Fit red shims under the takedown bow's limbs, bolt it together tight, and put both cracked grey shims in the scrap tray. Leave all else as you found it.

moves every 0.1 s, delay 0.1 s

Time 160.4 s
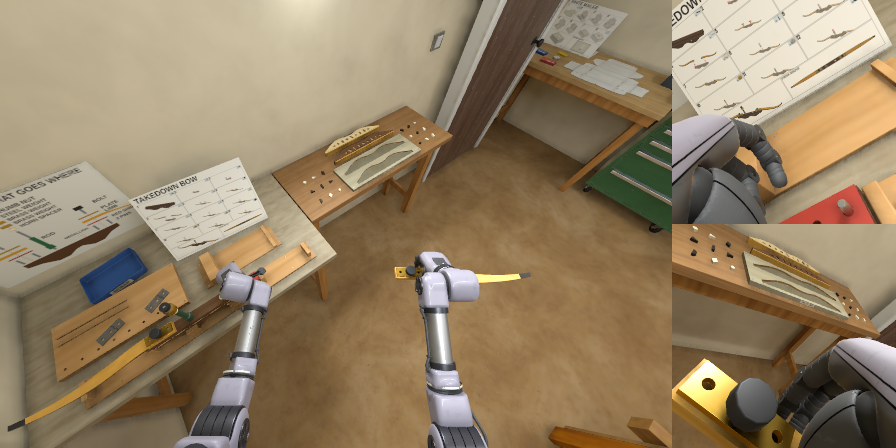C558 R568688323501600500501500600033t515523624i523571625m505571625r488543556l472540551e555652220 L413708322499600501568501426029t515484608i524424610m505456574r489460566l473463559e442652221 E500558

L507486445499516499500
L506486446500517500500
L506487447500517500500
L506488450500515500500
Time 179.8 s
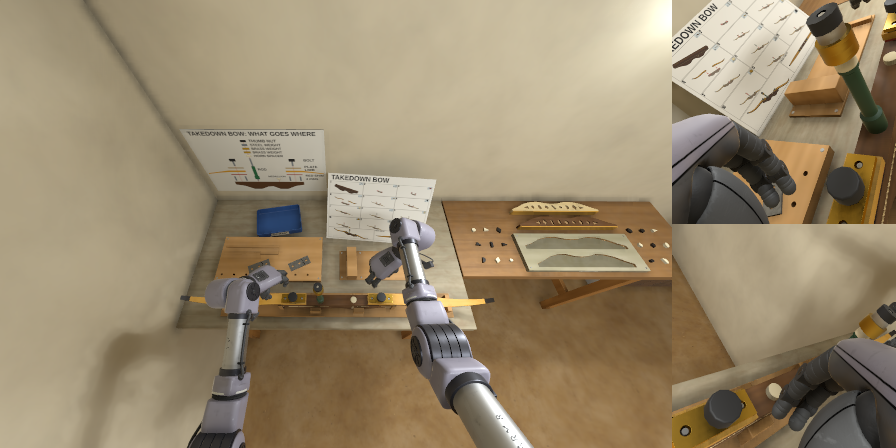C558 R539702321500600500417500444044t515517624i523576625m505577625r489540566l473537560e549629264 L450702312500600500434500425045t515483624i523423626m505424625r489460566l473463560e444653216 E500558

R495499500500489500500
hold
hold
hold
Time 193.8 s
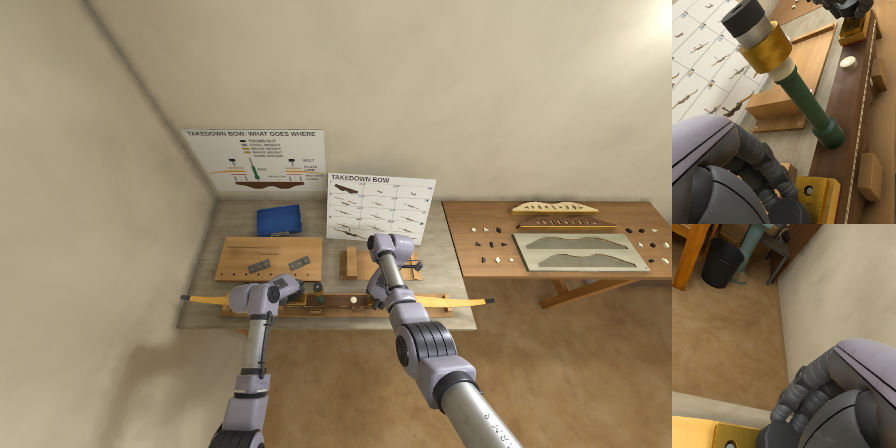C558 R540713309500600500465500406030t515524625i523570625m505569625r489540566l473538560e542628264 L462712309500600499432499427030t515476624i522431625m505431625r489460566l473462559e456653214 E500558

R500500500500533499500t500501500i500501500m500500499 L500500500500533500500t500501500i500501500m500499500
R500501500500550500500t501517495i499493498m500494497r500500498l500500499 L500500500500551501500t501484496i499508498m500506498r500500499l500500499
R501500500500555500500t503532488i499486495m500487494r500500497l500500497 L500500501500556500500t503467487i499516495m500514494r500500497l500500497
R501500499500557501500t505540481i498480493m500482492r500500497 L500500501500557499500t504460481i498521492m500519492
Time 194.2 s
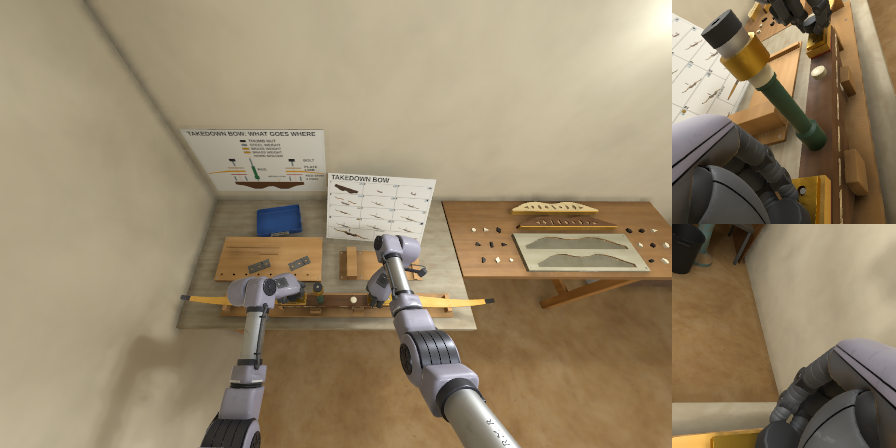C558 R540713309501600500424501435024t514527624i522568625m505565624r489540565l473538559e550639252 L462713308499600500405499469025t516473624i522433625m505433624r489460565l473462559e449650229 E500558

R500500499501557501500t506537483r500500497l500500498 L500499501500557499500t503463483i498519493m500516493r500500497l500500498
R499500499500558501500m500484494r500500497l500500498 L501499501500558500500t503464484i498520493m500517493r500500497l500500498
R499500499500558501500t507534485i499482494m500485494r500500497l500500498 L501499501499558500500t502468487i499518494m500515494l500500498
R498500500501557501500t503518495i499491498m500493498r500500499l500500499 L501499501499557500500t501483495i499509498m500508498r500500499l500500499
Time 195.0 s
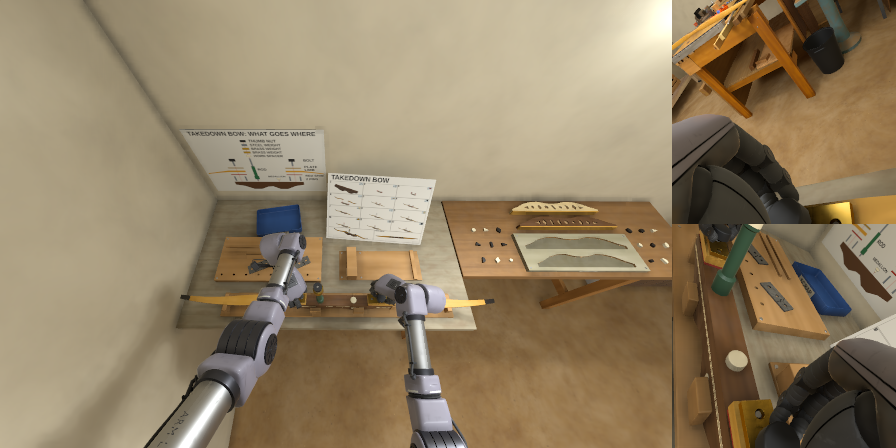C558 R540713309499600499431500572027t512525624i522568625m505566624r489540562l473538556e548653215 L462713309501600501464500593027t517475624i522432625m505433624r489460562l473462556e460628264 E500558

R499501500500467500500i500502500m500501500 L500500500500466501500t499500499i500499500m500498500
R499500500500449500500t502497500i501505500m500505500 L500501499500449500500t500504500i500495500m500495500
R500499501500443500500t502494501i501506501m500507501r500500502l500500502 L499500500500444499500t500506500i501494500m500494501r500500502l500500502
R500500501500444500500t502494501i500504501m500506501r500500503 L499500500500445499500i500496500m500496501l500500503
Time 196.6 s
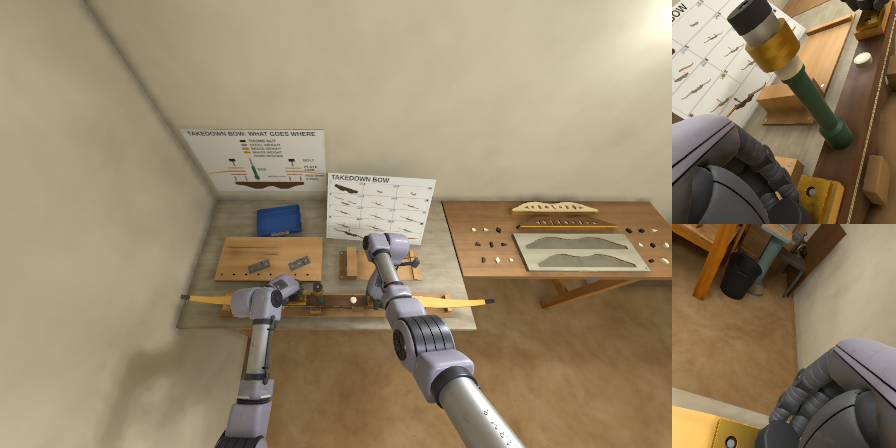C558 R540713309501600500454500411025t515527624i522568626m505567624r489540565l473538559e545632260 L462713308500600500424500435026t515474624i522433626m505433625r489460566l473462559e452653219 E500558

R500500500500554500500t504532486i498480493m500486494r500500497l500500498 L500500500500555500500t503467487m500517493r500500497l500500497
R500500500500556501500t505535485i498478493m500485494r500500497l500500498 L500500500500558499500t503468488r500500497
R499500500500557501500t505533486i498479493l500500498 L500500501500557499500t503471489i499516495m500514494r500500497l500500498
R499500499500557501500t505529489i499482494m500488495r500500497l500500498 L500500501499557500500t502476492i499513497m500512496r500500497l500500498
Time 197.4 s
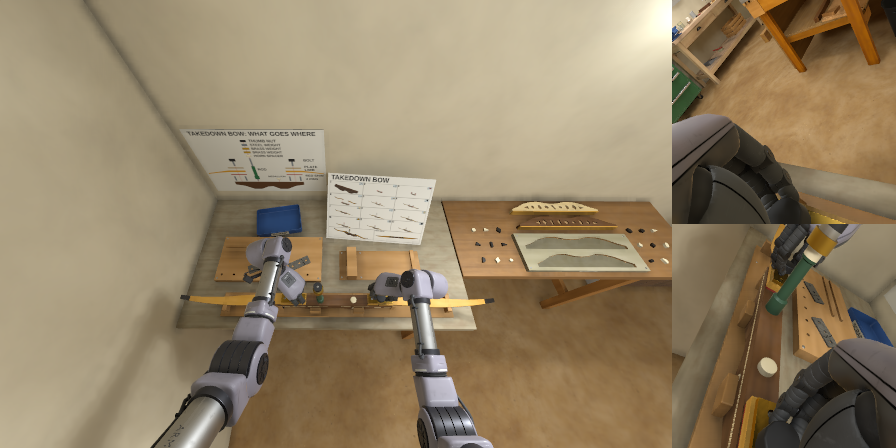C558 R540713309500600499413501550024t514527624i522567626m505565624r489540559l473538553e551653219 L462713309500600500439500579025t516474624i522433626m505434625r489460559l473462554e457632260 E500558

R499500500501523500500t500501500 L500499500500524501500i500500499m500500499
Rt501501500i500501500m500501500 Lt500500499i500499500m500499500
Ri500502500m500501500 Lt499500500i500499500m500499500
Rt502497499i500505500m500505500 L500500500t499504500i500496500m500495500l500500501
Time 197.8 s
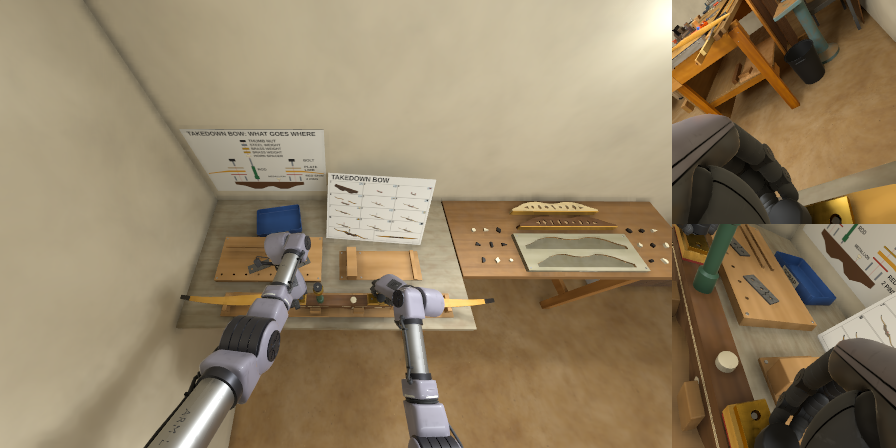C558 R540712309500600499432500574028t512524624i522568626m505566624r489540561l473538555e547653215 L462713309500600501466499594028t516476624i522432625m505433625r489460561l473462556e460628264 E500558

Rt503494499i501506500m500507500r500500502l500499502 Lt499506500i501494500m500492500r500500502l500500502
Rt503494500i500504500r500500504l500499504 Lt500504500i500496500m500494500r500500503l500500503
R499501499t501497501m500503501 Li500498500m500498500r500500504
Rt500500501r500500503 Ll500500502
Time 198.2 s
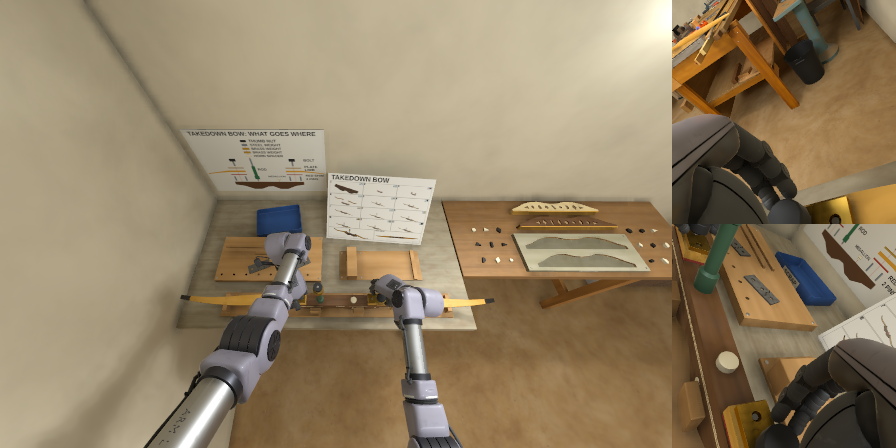C558 R540713309500600500432500574040t515519624i523574626m505573624r489540564l473537558e547653214 L462713309500600501466499594039t515480624i523427625m505426625r489460564l473462558e460628264 E500558

Rl500500501
hold
hold
R500500500500478500500 L500500500500477500500
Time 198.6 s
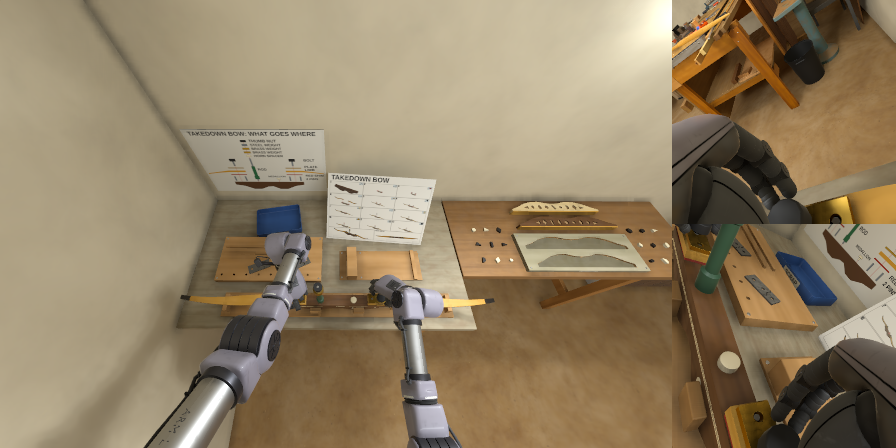C558 R539713309500600500432500574040t515519625i523574626m505574625r489540566l473537559e547653214 L462713309500600501466499594039t515481624i523426625m505426625r489460566l473462559e460627264 E500558

R500500500500455500500 L500500500500454500500
R500499501500444500500 L499501500500444499500
R500500501500442501500 L499501500500443499500
R500500501499443501500 L499500499500443499500
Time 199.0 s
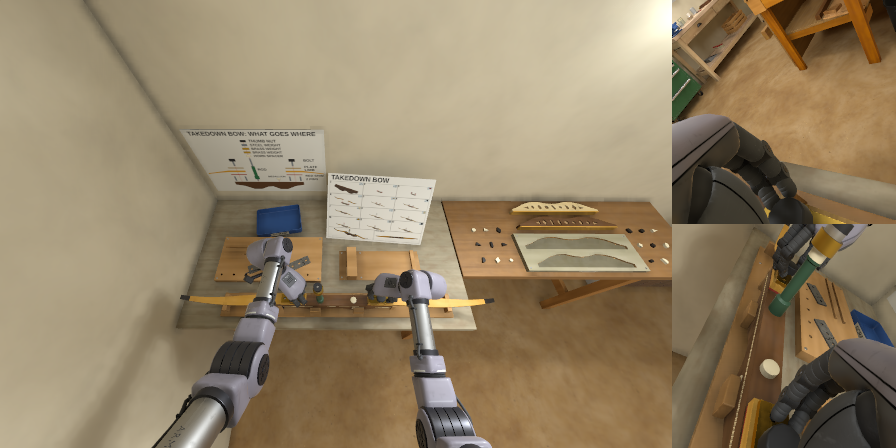C558 R539713309500600500400500510040t515519625i523574626m505574625r489540566l473537559e554650232 L462713309499600500412499547039t515481624i523426625m505426625r489460566l473462559e452641248 E500558

R500499500499443500500 L500500499500443499500
R500499499499442500500 L500500499500443499500
R500499500499442500500t500503500i500498500m500498500 L499500500501442499500t500499500i500501500m500501500
R500499501500444500500t500506500i499494500m500495500 L500500500501443500500t500496500i500504500m500504500
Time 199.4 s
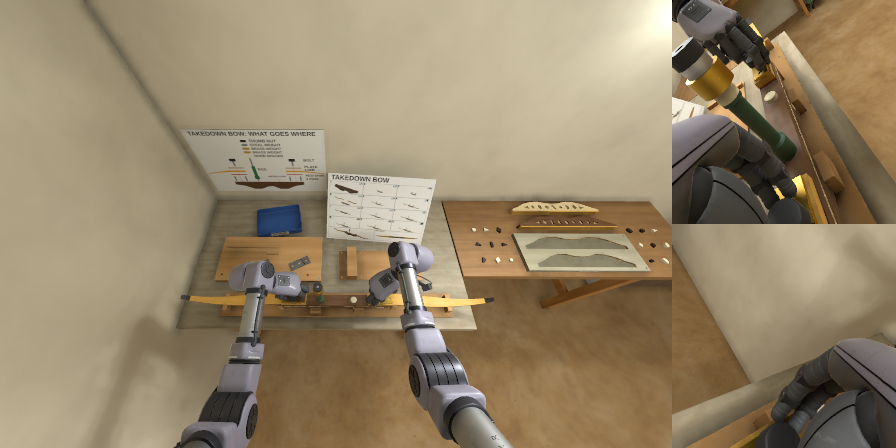C558 R540713309500600500426500433038t515520625i523574626m505573625r489540566l473537559e548637254 L462713309499600499406499467039t515480624i523426625m505427625r489460566l473462559e449651226 E500558

R499499500500447499500m500495500 L500500499501448500500t500496500i500504500m500504500
R499499499499466499500t500505500i499494500m500495500 L501499500501467499500t500496500i500504500m500504500
R499499500499491499500t500509498i500495499m500496499 L500499500501491500500t500497500i500504500m500504500
R500500500500521499500t502526491i499488496m500489495r500500498l500501498 L500500500501520500500t500497500i500504500m500504500
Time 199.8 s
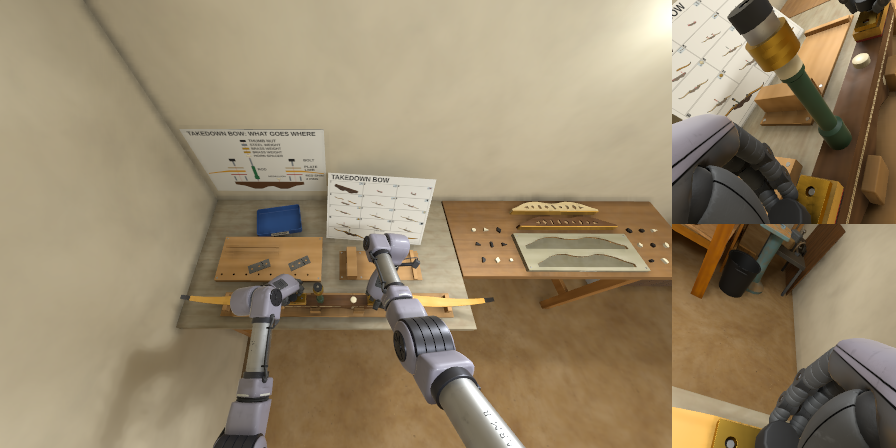C558 R539713309500600500465500406027t515525625i522568626m505567625r489540566l473537559e542628264 L462712309500600499432499427029t515476624i522432625m505432625r489460566l473462559e455653215 E500558

R500500500500544500500t504539483i498481493m500484492r500500497l500500497 L500501500501544500500t500497500
R500500500500554500500t504533486i499482494m500487494r500500497 L499500501500555500500t500493499i500503499m500503499
R499500499500555501500t505530488i499482494m500489496r500500497l500500498 L499500500500556500500t502475492i499513496m500511495r500500498l500500498
R499500499500556501500t505527490i499485496m500490497r500500497l500500498 L499500500500556500500t504461483i498520493m500518492r500500497
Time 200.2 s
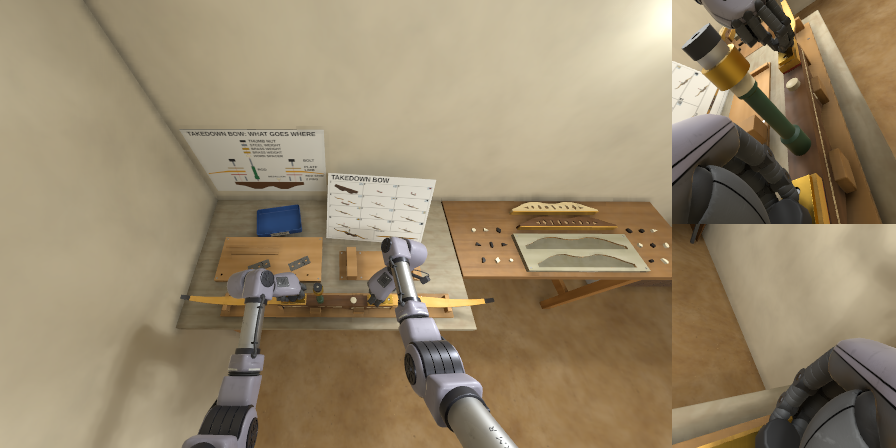C558 R540713309501600500413501451021t513529624i522567625m505563623r489540562l473537556e550641249 L462713309499600501401499489025t516474624i522433625m505435624r489460565l473462559e448650231 E500558

R499500499500557501500t505523492i499487497m500493498r500500497l500500498 L500499500499557500500r500500497l500500497
R499500499500558501500t505518495i499490498m500495499r500501497l500501498 L500499500499557500500t503465485r500500497
R498500499501557501500t503512497i499493498m500497499r500500498l500500499 L500499500499557500500t502474491i499514496m500512496
R498501499501557501500t501505499i500498499m500499499r500500501 L500499500499558500500t500491498i500505499m500504499r500500501l500500501
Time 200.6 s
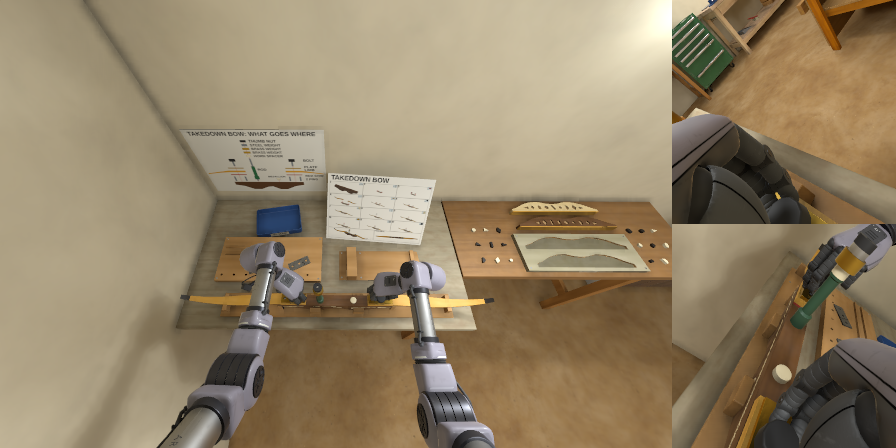C558 R540713309501600499405501532024t514527624i522567626m505564624r488541558l473538554e554651226 L462713309500600501425500566023t516472624i522433625m505435625r489460561l473462556e453637254 E500558

R498500499501552501500t500501500i500501500m500500499l500499501 L500499500499552500500t500501500i500499500m500500499
R498500499501534501500m500501500l500500501 L500499499500534501500m500500499
R497500499501510500500t501501499i500501500m500501500 L500499499500510501500t500500499m500499500
R498500500500479499500t501501499i500501500m500501500 L500500500500480501500t500500499i500499500m500499500
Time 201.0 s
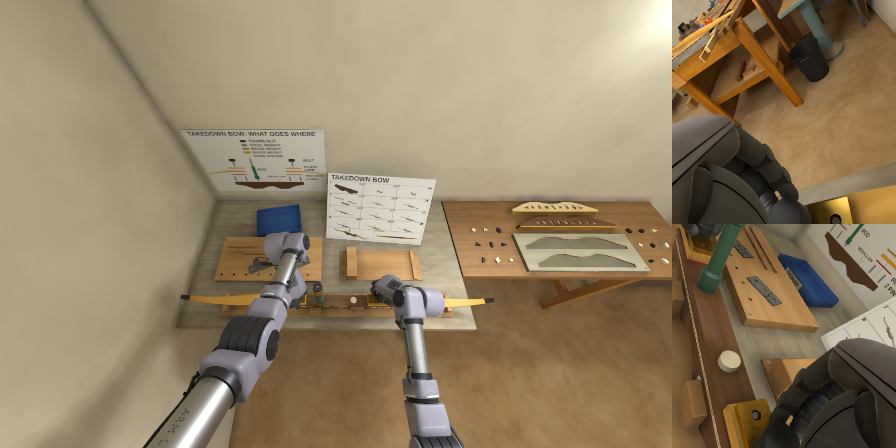C558 R540713309500600500431500573027t512524625i522568625m505565624r489541560l473537554e548653215 L462713309500600500464500593028t516476624i522432625m505434624r489460563l473462557e459628263 E500558

R498501500500456500500t501499499i500503500m500503500 L500500500500456500500t500501500i500497500m500497500
R500500501500446500500t501495500i501507500m500507501r500499502l500500502 L500501500500446500500t499505500i501495500m500494500r500500501l500500501
R500499501500444500500t502495500m500507501r500499504l500500503 L499500499500444500500t499506501r500500502
R500499501500443501500i500505500r500500504l500500504 L499500500500443499500t499503500m500496501r500500502l500500502
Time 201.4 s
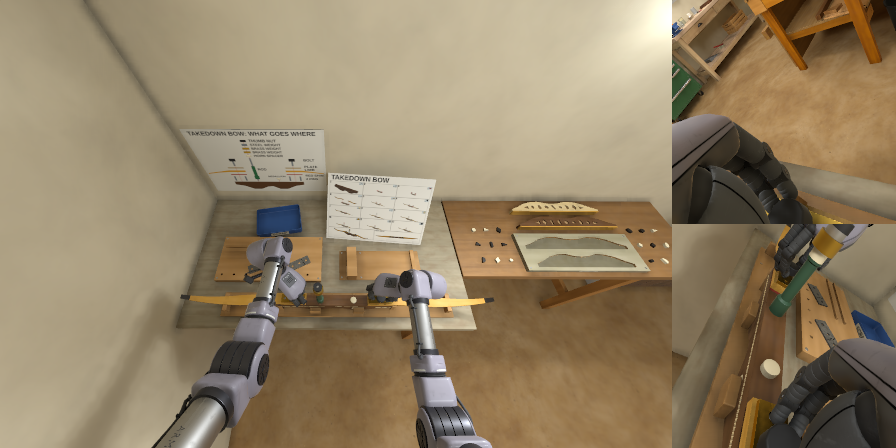C558 R539713309501600500401501510038t514520624i523574625m505572625r489540562l473537556e554650232 L462713309499600500412499548037t516479624i523427625m505428625r489460564l473462558e452641248 E500558

R500500499499443501500t501499500r500500503 L500500499500443499500r500500502
R500500500499444500500t500501500i500499500r500500502 L500500499500444499500
R500499501499444499500t500503500m500499500l500500501 L500500500501444499500t500498500i500501500m500501500
R499499500499443499500t500505500i500495500m500496500r500500501 L500501499501443499500t500496500i500504500m500505500
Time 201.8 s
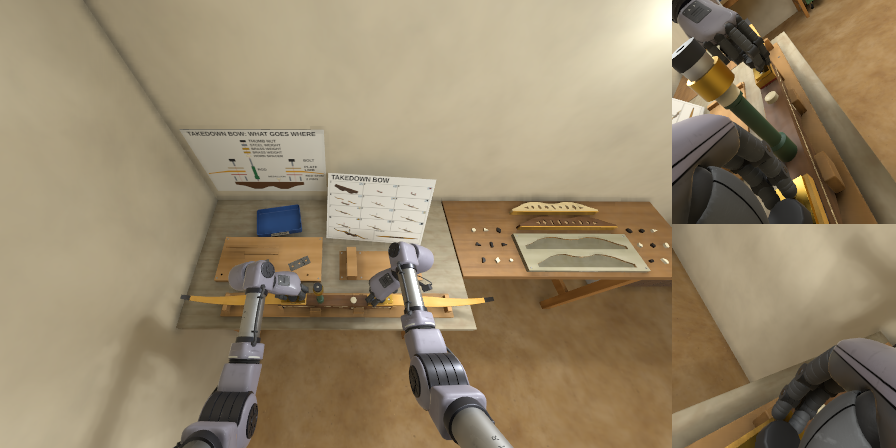C558 R539713309500600500425500434039t515520624i523575625m505573625r489540565l473538559e548637254 L462713309499600499405499468038t515480624i523427625m505426625r489460566l473462559e449651226 E500558

R500499499499447499500i500495500 L500500499501447500500i500504500
R500498500500465500500t500504500i500495500m500496500 L500500500501466500500t500496500i500504500m500505500
Rt500503500i500495500m500496500 L500499501501487500500t500497500i500504500m500504500
R500500500500498499500t500503500i500496500m500496500 L500500501501497500500t500497500i500504500
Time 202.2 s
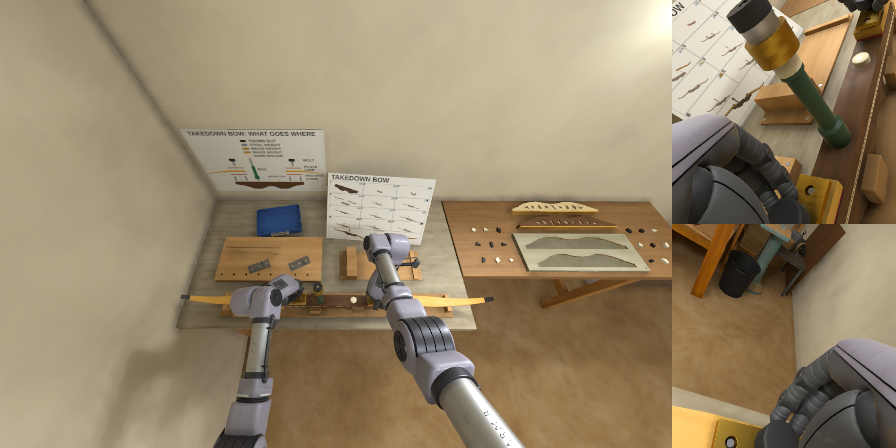C558 R539713309499600500467500406029t515524624i522569625m505568625r489540566l473538559e542628264 L462713309500600499433499426028t515475624i522432625m505432625r489460566l473462559e455653214 E500558

R500500500500504499500t500500501i500499500 L500500500501503500500t500497500i500499500
R500501500500523499500t501516496i499492498m500494498r500500499l500500499 L500501499500523500500t501485496i499507498m500508497r500500499l500500499
R500501501500544500500t503533487i499483494m500487494r500500497l500500497 L500501500500544500500t503469488i499516495m500515493r500500497l500500497
R500501500500555500500t505538483i498480493m500484493 L500500501500555500500t504462483i498521493m500520491
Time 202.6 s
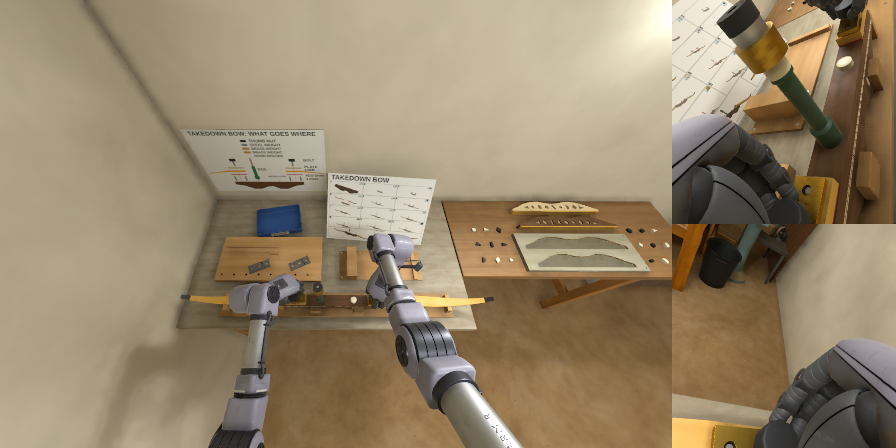C558 R540713309501600500439501421023t514527624i522567625m505564624r489540565l473538558e546634258 L462713309499600500413500451024t516473624i522433625m505434625r489460565l473462558e451652221 E500558

R500501499500556501500t505532487i499482494m500487494r500500497l500500497 L500500500500556500500t503465485i498519494m500518492r500500497l500500498
R499500499500557501500t505530488i498481494m500487495r500500497l500500498 L500500500500557500500t503466486r500500497l500500498
R499500499500557501500t505526491i499485496m500490497l500500498 L500500500499557500500t502470489i499516495m500515494l500500498
R499501499500557501500t504520494i499488497m500493498r500500497l500500498 L500500501499557500500t502476492i499513497m500512496r500500497l500500498
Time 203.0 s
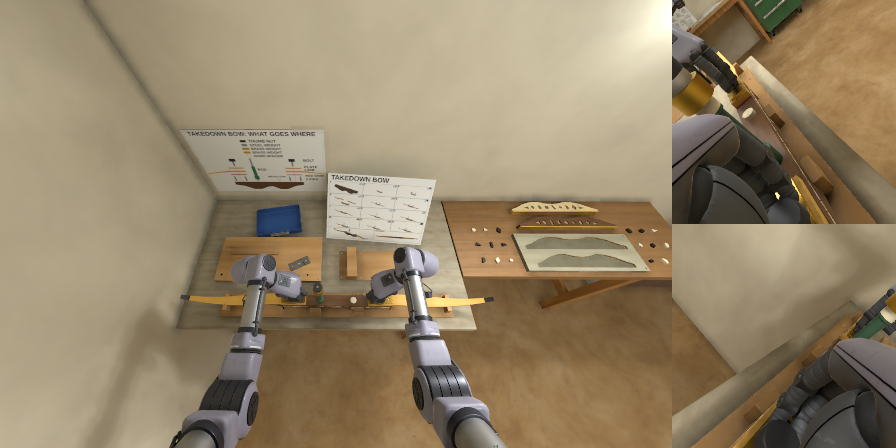C558 R540713309501600499400501491023t514527624i522567625m505563624r489540561l473538555e554647238 L462713309499600501405499530023t515472624i522434625m505434625r489460561l473462555e450645243 E500558

R498501499501557501500t503513497i499492499m500496499 L501500500499557500500t501484496i499508498m500508498
R498501499501557501500t501505499i500497499m500498499r500500501l500500501 L501500500500557500500t500495499i500503499m500503499r500500501l500500501
R498500499501553501500t500501500i500501500m500500499 L501500500499554500500t499500500i500500499m500500499
R498500499501533501500t500501500m500501500 L500499500499533501500
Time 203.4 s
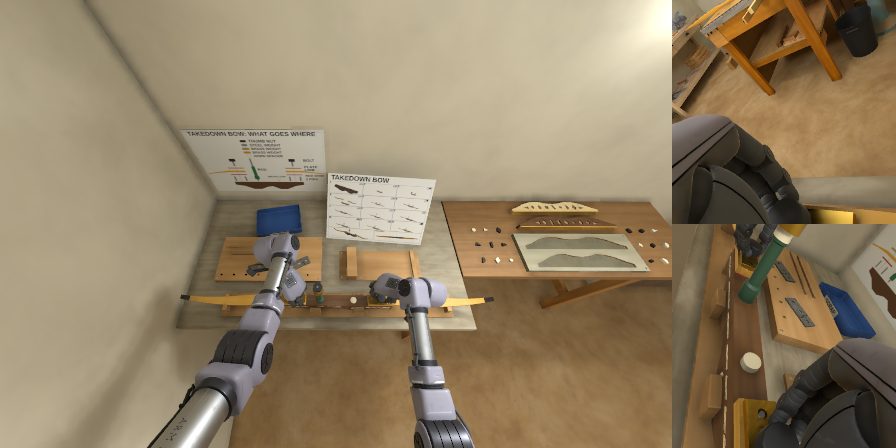C558 R540713309500600499425500566026t513525624i522567625m505564624r489540561l473538555e549653217 L462713309501600500456500590026t516474624i522433625m505434625r489460561l473462555e458629262 E500558

Ri500502500m500501500 L500499500500513501500t500500499i500499500m500499500
Rt501501499m500501500 L500500499m500499500
Rt502499499i500503500m500503500 Lt500502499i500497500m500497500
Rt502495499i501506500m500507500r500500502l500500501 Lt500506500i501494500m500493500r500500502l500500501
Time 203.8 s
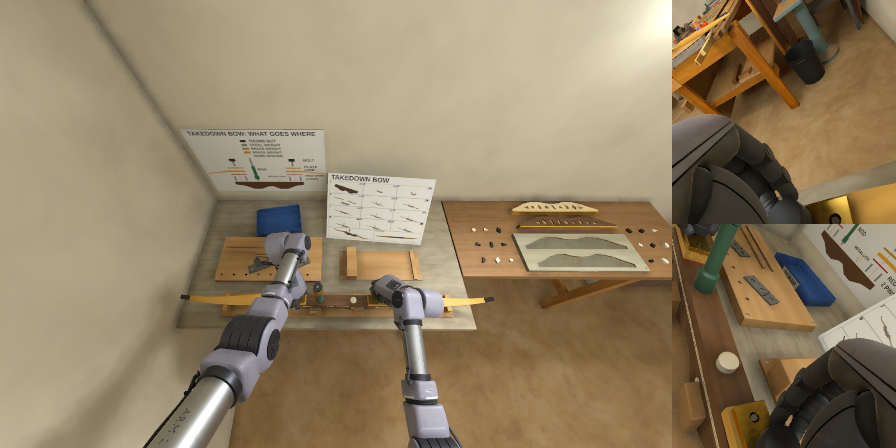C558 R539713309499600500432499574030t512522624i522569625m505566624r489540561l473538555e547653214 L462713309500600500466500594029t516476624i522431625m505432625r489460561l473462556e460627264 E500558

Rt503495500m500507501r500500503l500500503 Lt499507500r500500503l500500502
Rt502497500i500503500r500500503l500500503 Lt499504501r500500503l500500503
R501501500500490499500t501500500r500500503 L500500500500489500500t500500501m500499500r500500503
R501501500500468499500m500501500l500500502 L500500500500468500500l500500502
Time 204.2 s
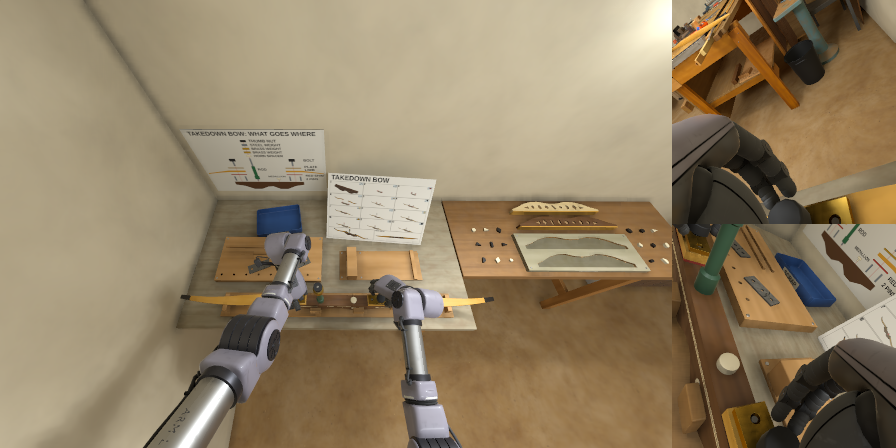C558 R539713308500600500428500570040t515518624i523574625m505573625r489540565l473538558e548653215 L462713309500600500461500592041t515482624i523426625m505426625r489460565l473462558e459628263 E500558

R500500501500451500500m500501500l500500501 L499501500500451500500i500501500
R500500500499445500500 L500501500500445499500
R500500500499444500500 L499500499500444499500
R500500500499444500500 L499500499500444499500
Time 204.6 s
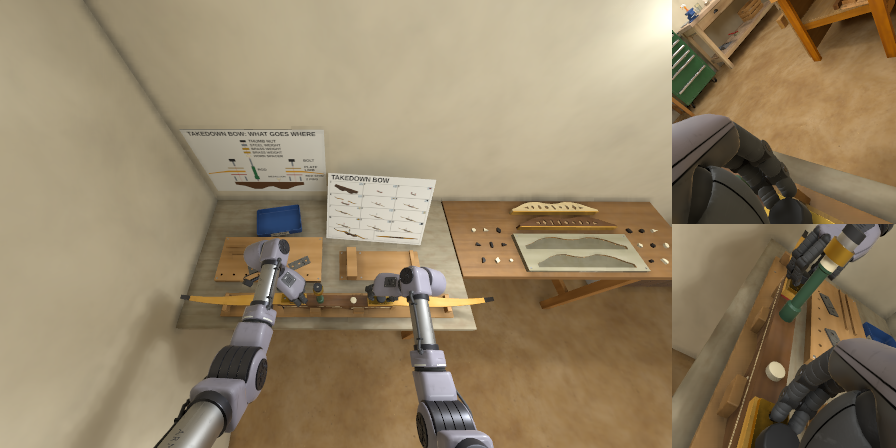C558 R539713309501600501400501502040t515519624i523575625m505573625r489540566l473538559e554649234 L462713309499600500408499540039t515480625i523427625m505426625r489460566l473462560e451643246 E500558

R500500498499443500500 L500500499500443499500
R500500499499444500500 L500501499500443499500
R500500500499444500500t500502500i500497500m500497500 L500500500501444500500t500496500i500502501m500502501
R499499499499444499500t500504500i500495500m500495500 L500500500501444500500t500495500i500504501m500504501
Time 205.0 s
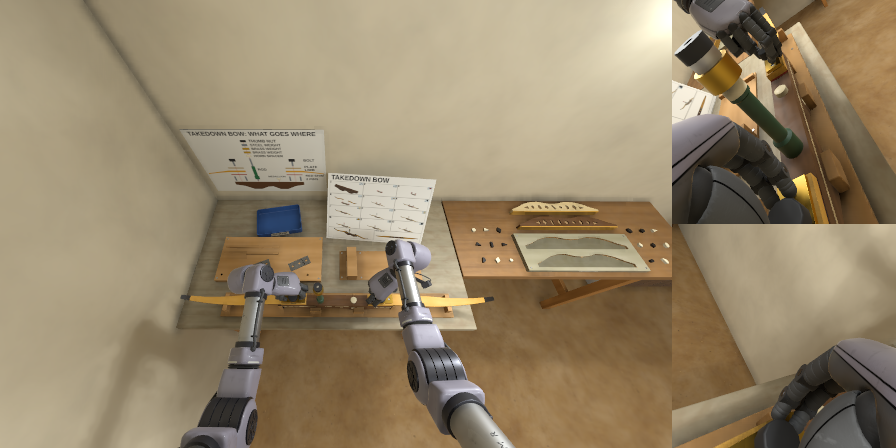C558 R539713309500600501431500427038t515519624i523573625m505572625r489540566l473538559e547636256 L462713309499600499409499459038t515480625i523427625m505426625r489460566l473462560e450652224 E500558

R500499499499454499500 L500500499501454499500t500495500i500505500m500505500
R499499500499475499500t500503500i500495500m500496500 L500500499501475499500t500495500i499506500m500506500
R500499501500503499500t500503500i500496500m500496500 L500500501501503500500t500496499i500504499m500503499
R500500501500531499500 L500500501501531501500t501483495i499510497m500508497r500500498l500500498
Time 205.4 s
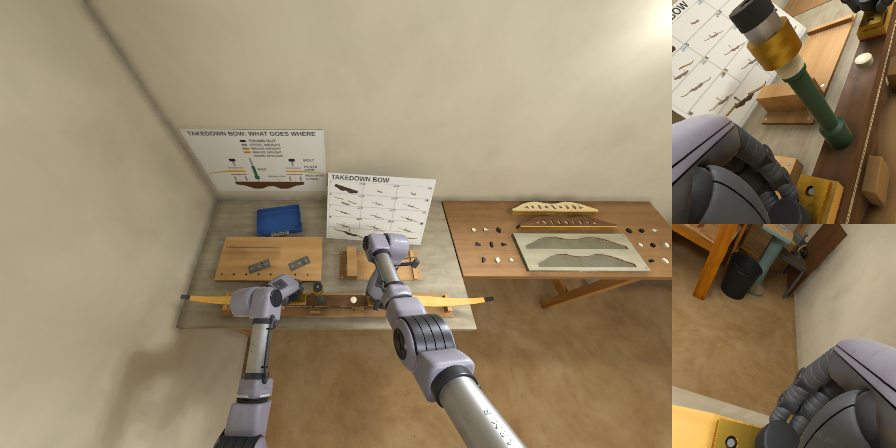C558 R539713309500600500462500407029t515524624i522569626m505567625r489540566l473538559e542628264 L462713309500600500429500429027t516475625i522432626m505432626r489460566l473462560e454653215 E500558

R500500500500549500500t500503500i500499499m500499500 L500501500501549501500t503469488i499515495m500514494r500500497
R500500500500556500500t500504499i500496499m500498499 L500500501500556500500t503467487i499517495m500515494r500500497l500500497
R501501500500556500500t502521494i499488497m500490496r500500498l500500498 L500499501499556500500i499517495m500515494r500500497
R501501500500557501500t505536486i498481494m500483493r500500497 L500499501500557499500t502469488r500500497l500500498
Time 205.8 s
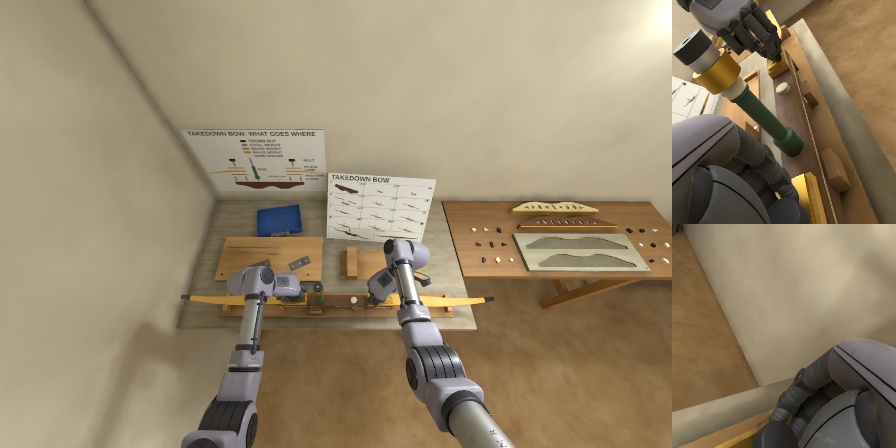C558 R539713309501600499409501460024t514525624i522567625m505563624r489540565l473538559e551642247 L462713308499600500400499498023t516472624i522434625m505434625r489460562l473462556e449649234 E500558

R500500499501556501500t507541482i498478492m500483492r500500497l500500497 L501500501500556499500t502473490i499515496m500512496r500500497l500500498
R500500498501557501500t507538484m500484493r500500497 L501500501499557500500t501478493i499512497m500509497r500499497l500500498
R499501498500557501500t504522493i499488497m500491497r500500499l500500499 L501500501499557500500t500488496i499507498m500505498r500500499l500500499
R498501498500556501500t501502500i500499500m500499500r500500501l500500501 L501500500500557500500t500499500i500501500m500501500r500500502l500500501
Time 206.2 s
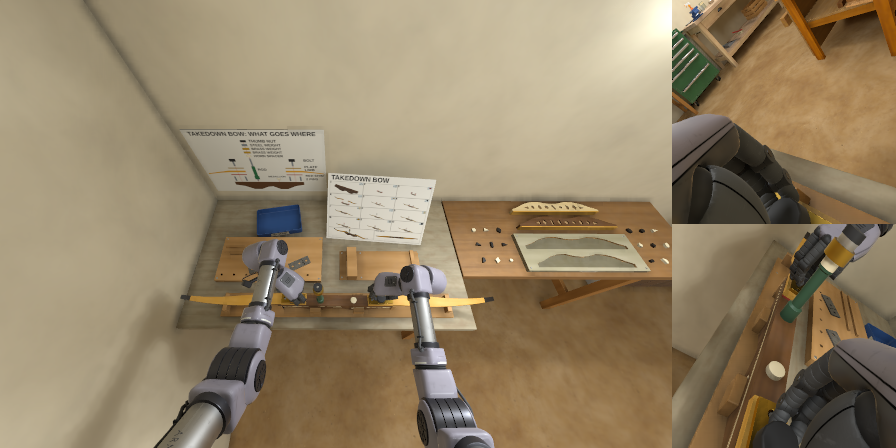C558 R540713309501600499408501540022t513526624i522566625m505562624r489540562l473538556e553652224 L462713309500600500430500572024t516472624i522433625m505433625r488459559l473462554e454636256 E500558

R498500498501546501500t501499500i500501500m500501500r500500502 L501499499500547500500t500501500i500500499m500500499
R498500498501526501500i500501500 L501499499500526501500m500499500
R498501499500497500500t502500499i500502500m500501499l500500501 L501500500500497501500t499500500i500499500
R499501500500469499500 L501500500500469501500m500499500
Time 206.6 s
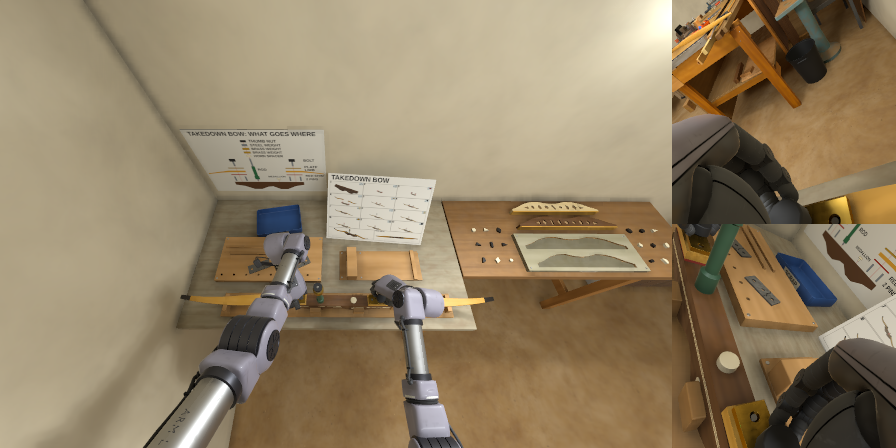C558 R539713309500600499429500570027t513523624i522567625m505565625r489540564l473538557e548653215 L462713309500600501461500592028t517475624i522432625m505432625r489459561l473462556e459628263 E500558

R499501500500451500500t501497500i500505500m500503500 L500500500500451500500t499503499i500495500m500496500
R500500500500445500500t501496500i500505500m500509500r500500501l500500501 L499501499500445499500t499507499i501493500m500494500r500501502l500500502
R500500500500444500500t501495501i500505500m500509501r500500502 L499501499500444499500t499507500i500495500r500501503l500500503
R500500500499445501500t501498501m500505501l500500501 L499500499500444499500t499503500i500499500r500500504l500500503
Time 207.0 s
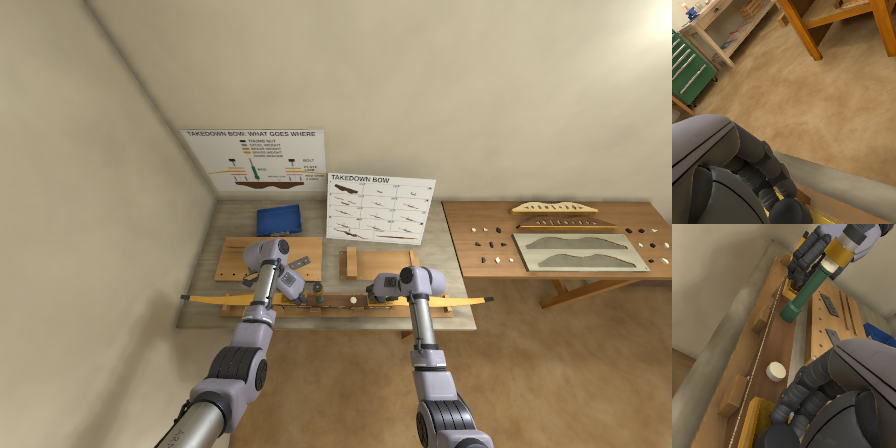C558 R539713309501600500400501502038t514519624i523572625m505572624r489540565l473538558e554649234 L462713309499600501408499540040t515481624i523425625m505427625r489460563l473462557e451643246 E500558

R500500500499443500500t501501501i500502500l500500501 L500500499500443499500
R500500500499443500500r500500501 L500500500500444499500t500498500l500500501
R499500500499442500500t500504500i500497500m500497500 L500501500500443499500t500496500i500502500m500502500r500500501
R499500500499444499500t499506500i500495500m500495500 L500500500501444500500t500496500i500504500m500504500
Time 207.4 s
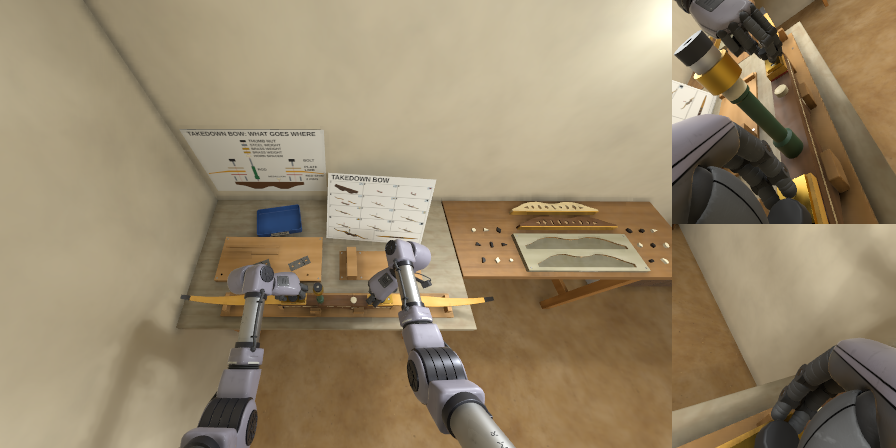C558 R539713309500600500431500428037t515520625i523574625m505572625r489540566l473538559e548636256 L462713309500600499408499460038t515480624i523427625m505427625r489460566l473462559e450652224 E500558

R500499499500453499500t500506499 L500500499501453500500t500496500i500504500
R500499499500475499500t500505500i500495500m500496500 L500500499501475500500i500504500m500504500
Rt500505499i500498500 L500500500t500497500i500504500m500504500
Rt502524493i499490497m500490496r500500498l500500498 Li500504500m500504500
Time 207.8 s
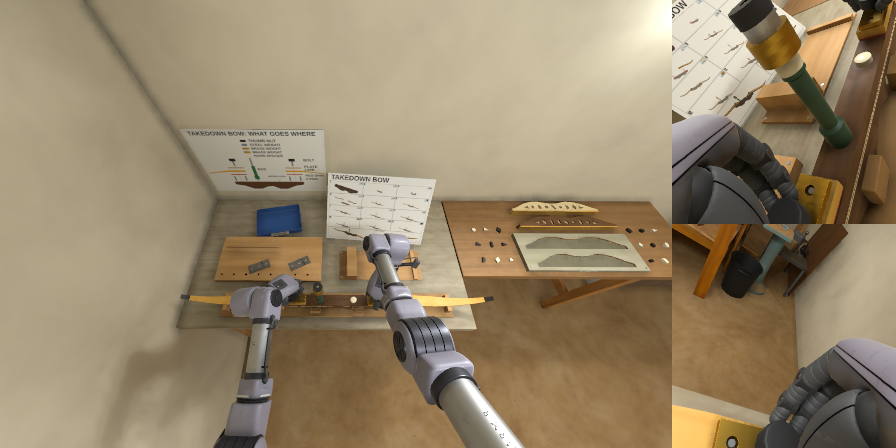C558 R540713309500600500467500405027t515525625i522569625m505567625r489540566l473538559e542628264 L462713309500600499433500425029t515476624i522431625m505432625r489460566l473462559e456653214 E500558

R499500500500510500500t504538483i499481493m500483492r500500497 L500500500501511500500t500497500i500501500
R499500500500532500500t505538482i498480493r500500497l500500497 L500501500500532500500t500501500m500499500
R499500500500549500500t505536484m500484494r500500497 L499501500500549500500t501485497i499508498m500506498r500500499l500500499
R499500500500555501500t505533486i499482494m500486494r500500497l500500498 L499500500500555500500t503468489i499517495m500515494r500500497l500500497
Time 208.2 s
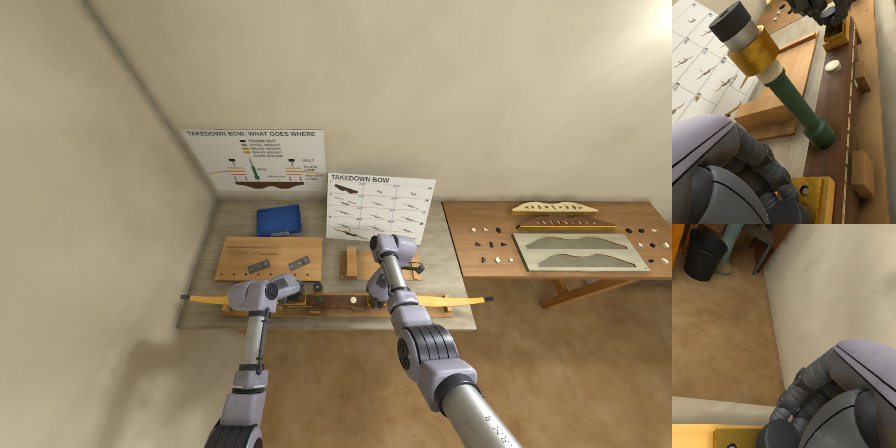C558 R540713309501600500433501426022t514529624i522568625m505565624r489540563l473538556e547635257 L462713309499600500410500457026t515475624i522433625m505434625r489460566l473462559e450652223 E500558

R499500499500557501500t504529489i499485496m500488496r500500497l500500498 L499499500500557500500t505458480i498522492m500520491
R498500499500556501500t504523492i499488497m500491497r500500497l500500498 L500499501499556500500t504462483i498520493m500518492r500500497l500500498
R498500499500557501500t503518495i499491498m500494498r500501497l500501498 L500499501499557500500t503465486m500517493r500500497l500500498
R498500500500556501500t503514497i500494499m500496499r500501497l500501498 L500499501500556500500t503470489i499517495m500515495l500500498
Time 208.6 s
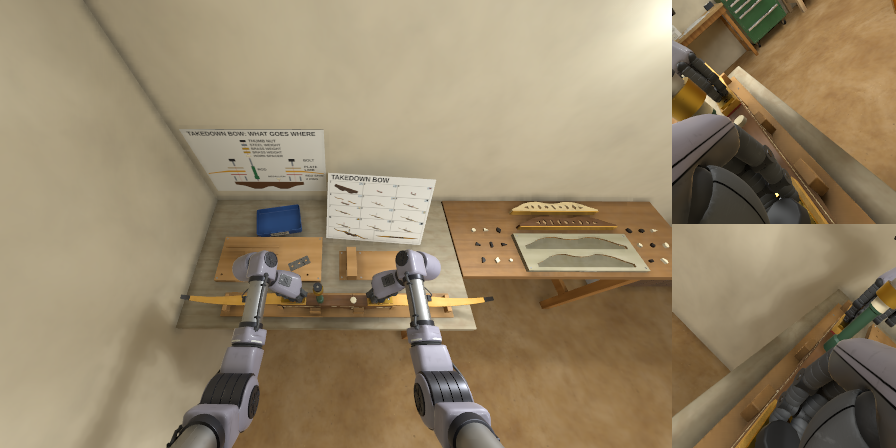C558 R540713309501600499400501500024t514527624i522567625m505565624r489540559l473538554e554648235 L462713309499600501407499538023t515472624i522434625m505435624r489460562l473462556e450643245 E500558

R498500500501556501500t502508498i500497499m500498499r500500499l500500499 L501499500500557500500t501483495i499509498m500508497r500500499l500500499
R498501500501556500500t500502500i500499500m500499500r500499502l500499501 L501500500499557500500t500498500i500501500m500501500r500500502l500500501
R498500500501546500500t500501500i500501500m500501500 L501499500499546500500t500500499i500499500m500500499
R498500500501524500500t501501500 L500499500500525501500m500499500
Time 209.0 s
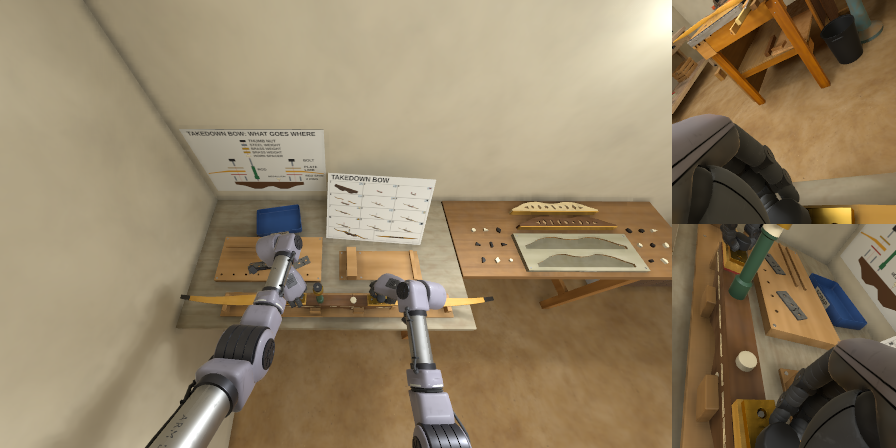C558 R540713309500600499428501569027t512524625i522567625m505565625r489540559l473537554e548653216 L462713309501600500460500592026t516475624i522433626m505434625r489460562l473462556e459628263 E500558

R499500499501507500500t502501499i500502500m500502500 Lt499500499i500500499
Ri500502500 Li500499500m500499500
Rt501498499i500505500m500504500 L500500500499500500500t499503500i500496500m500495500
Rt501494499i501507500m500506500r500500503l500500503 Lt499506500i501493500m500492500r500500501l500500502
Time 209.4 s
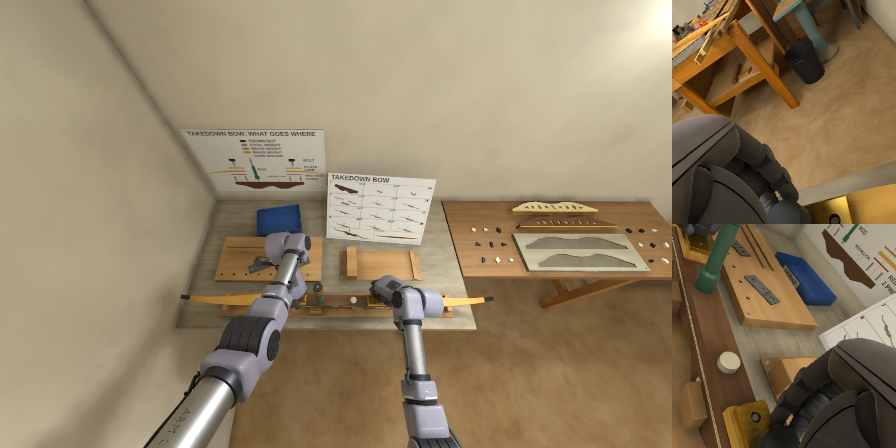C558 R539713308500600500432500574031t514523624i523570625m505568625r489540560l473537554e547653214 L462713308500600500466500594030t515476624i522431625m505432625r489460563l473462556e460627264 E500558

R500501501t502495500i500505500r500500505l500500504 Lt499506501i500495500m500494500r500500502l500500503
Rt501498500i500501500m500504500r500500505l500500504 Lt500503501i500498500m500498500r500500502
Lr500500502
Rr500500502 Lt500499500l500500501
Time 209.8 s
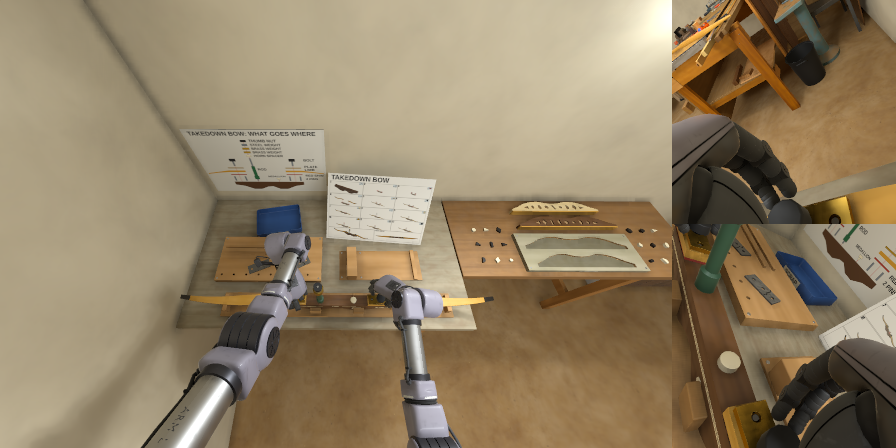C558 R539713309500600500432500574040t515519624i523574625m505574625r489540566l473537559e547653214 L462713309500600500466500594040t515481625i523426625m505426625r489460566l473462559e460626265 E500558

Rl500500501 Lt500499500
R501499500
hold
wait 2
R500501500500477500500 L500500500501477500500
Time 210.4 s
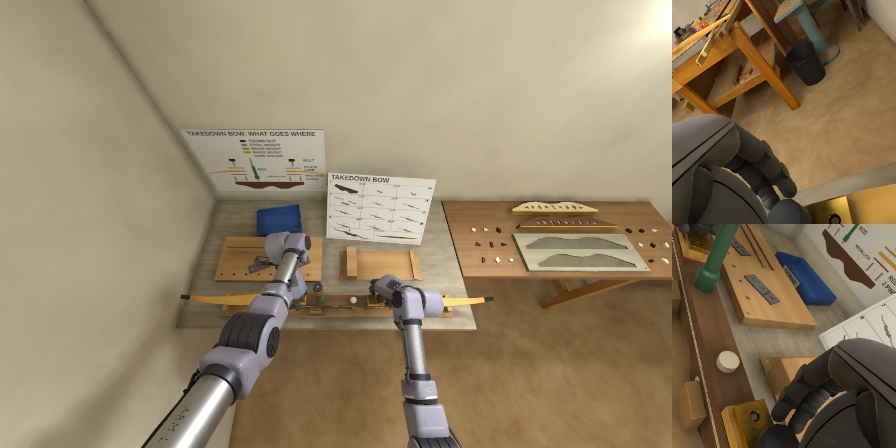C558 R540713309500600500432500574040t515519624i523574625m505574625r489540566l473537559e547653214 L462713309500600500466500594039t515481625i523426625m505426625r489460566l473462559e460626265 E500558

R500501500500454500500 L500500500501454500500
R501499501500445500500 L499500499500445500500
R500499500500444500500t500501501m500500501 L500500500500443499500
R500500500499444501500 L500500500500444499500
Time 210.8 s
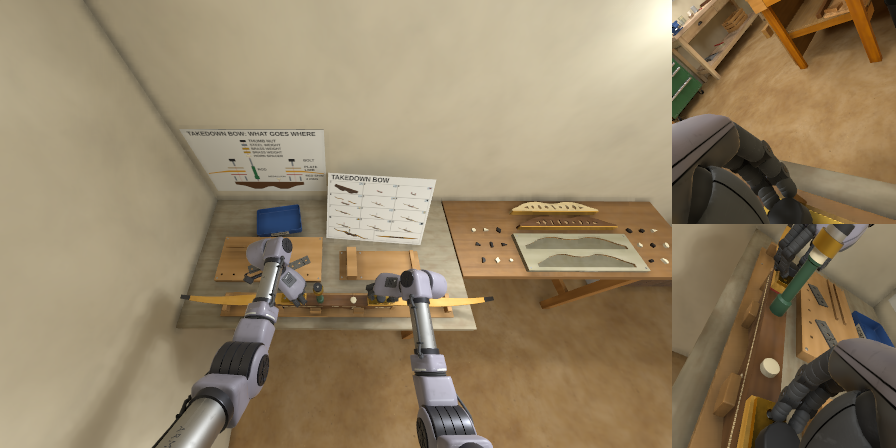C558 R540713309501600501401501510040t515519624i523574625m505574625r489540566l473537559e554650232 L462713309499600501412499547039t515481625i523426625m505426625r489460566l473462559e452641248 E500558

R499500500499443501500 L499500499500443499500
R500499500499443500500 L500500499500443499500
R499500499499444499500t500502500i500499500m500498500 L500501499500444499500t500498500i500501500m500501500
R499500500499443499500t499506500i500496500m500495500 L500500500501443499500t500494500i500505500m500504500
